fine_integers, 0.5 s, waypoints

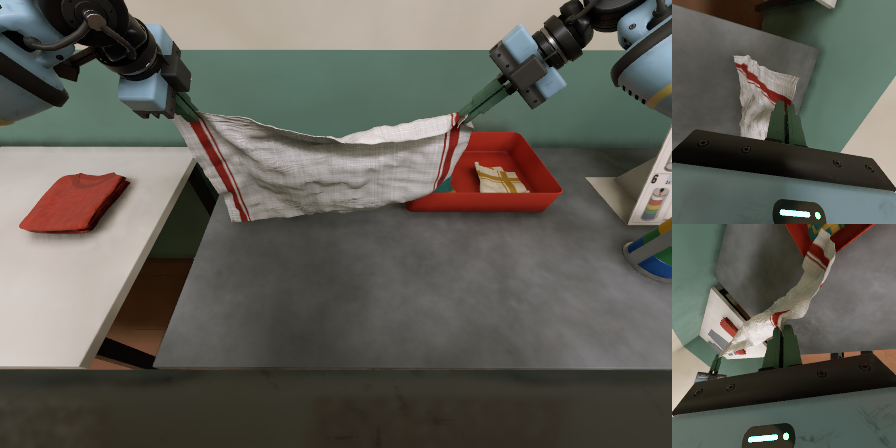R 609 -239 315, 10 56 -82, -41 -73 -55, 2. L 600 259 321, 49 1 -87, 87 -1 49, 2. Base. Head 0 52. Camera 161 0 561, 62 0 -79, 0 -100 0
60936,-23931,31474,-24675,5699,350,217,59966,25943,32089,19380,19284,5192,214,0,0,0,8,9064

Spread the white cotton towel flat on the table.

55777,-23854,28968,-25470,4493,310,0,54857,25965,29471,19900,19884,4385,545,56,-5,0,15,9063
